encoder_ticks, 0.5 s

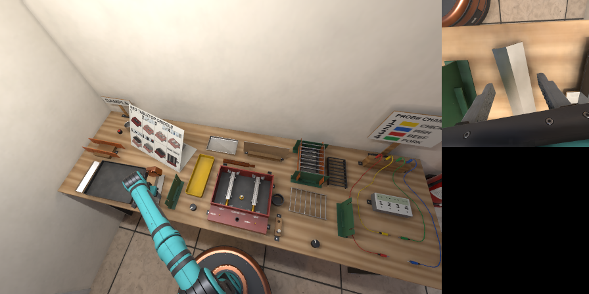R joints -61 1 105 0 74 44, 350 521 900, 0 0 -100, -29 96 0, 69. Base. Camera 200 -20 1957, 46 23 -86, 35 -94 -7
1354,2058,3245,2047,2888,2550,69,0,0,2048

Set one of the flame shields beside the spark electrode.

1358,2069,3274,2046,2846,2546,69,0,0,2048
